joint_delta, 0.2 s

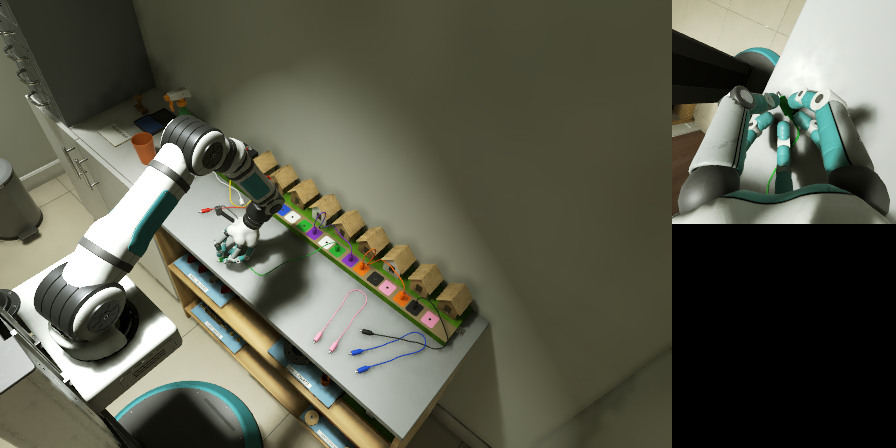R joints -9 61 93 25 58 20, 469 159 28, -50 27 -82, 71 -40 -57, 27, tips 0 -22 147, 21 -7 147, 12 17 147, -13 17 147, -21 -7 147. Torso joints 774. Base. Camera 17 -603 1203, 51 39 -77, 66 -75 6

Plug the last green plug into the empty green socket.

R499511496504492496499t500500500i500500500m500500500r500500500l500500500 B500500500
